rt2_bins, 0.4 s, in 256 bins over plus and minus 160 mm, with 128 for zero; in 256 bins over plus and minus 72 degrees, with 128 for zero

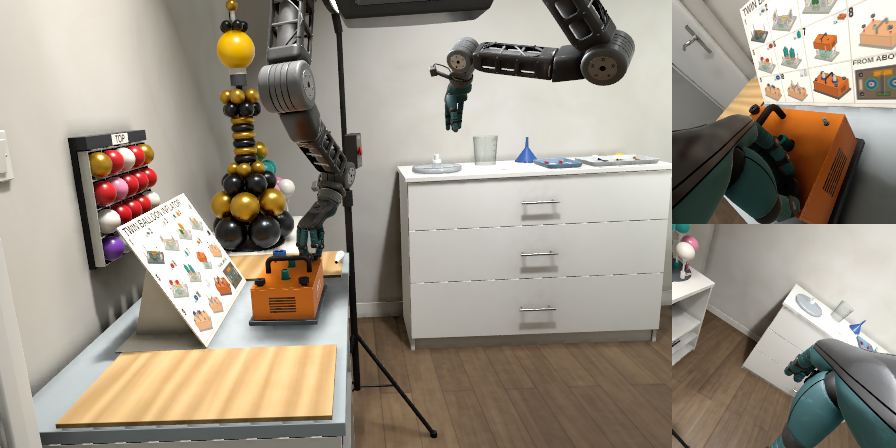R 371 -139 394, 0 0 -100, 100 -1 0, 96, tips 15 -12 123, 21 106 124, 4 106 125, -13 107 122. L 68 263 107, -1 0 -100, 82 -58 -1, 21, tips 14 -27 125, 24 -64 125, 6 -64 126, -10 -40 66. Base. Camera -1239 100 476, 97 7 -22, 6 -100 -6

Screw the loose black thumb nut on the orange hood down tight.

0 128 128 128 128 128 128 0 128 128 128 128 128 128 128 128 128 128 128 128 129 128 128 128 128 86 216 128 128 128 128 132 128 128 132 128 128 128 128 128 128 128
